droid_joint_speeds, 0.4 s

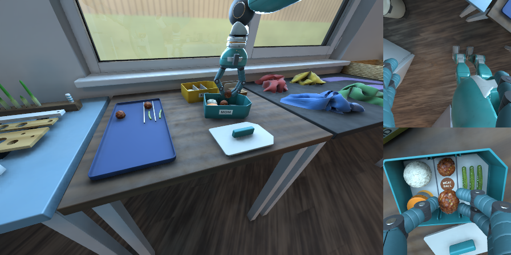R joints 55 93 -63 92 97 -69 152, 410 -514 87, 1 1 -100, -77 -64 -1, 22, tips 0 -19 146, 12 20 146, -12 21 147. L joints 127 88 -74 121 -50 104 -24, 298 239 424, 0 0 -100, 0 -100 0, 126, tips 0 75 145, 12 -74 147, -12 -74 147. Torso joints 476. Base. Head -46 36. Camera 169 -63 265, 57 -58 -58, -72 -70 0

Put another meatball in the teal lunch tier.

[-0.07, -0.17, -0.10, -0.11, -0.10, 0.15, 0.02, 0.94, 0.000, 0.000, 0.000, 0.000, 0.000, 0.000, 0.000, 0.000, 0.000, -0.01, 0.00, 0.00, 0.00, 0.00, 0.00, 0.00, 0.00, 0.000, 0.000, 0.000, 0.000, 0.000, 0.000, 0.000, 0.000, 0.000, 0.001, 0.000, 0.000, 0.000, 0.00, 0.00]
